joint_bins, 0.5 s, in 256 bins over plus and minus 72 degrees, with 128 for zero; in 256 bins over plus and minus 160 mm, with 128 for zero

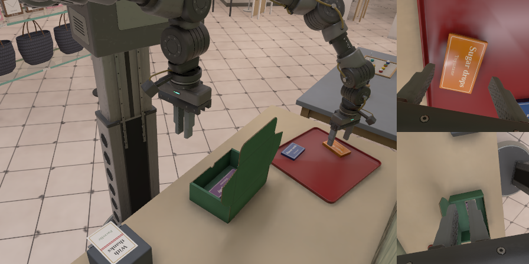R joints 106 14 -108 121 -70 6 90, 422 -101 360, 0 0 -100, -97 -26 0, 16. L joints 65 52 -125 52 -35 17 -84, 447 615 52, 0 0 -100, -14 -99 0, 78. Torso joints 944. Base. Camera 926 -455 792, -64 51 -58, 60 80 4

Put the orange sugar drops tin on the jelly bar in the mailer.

128 128 128 128 128 128 128 36 118 119 128 111 134 136 129 182 128 128 128 128
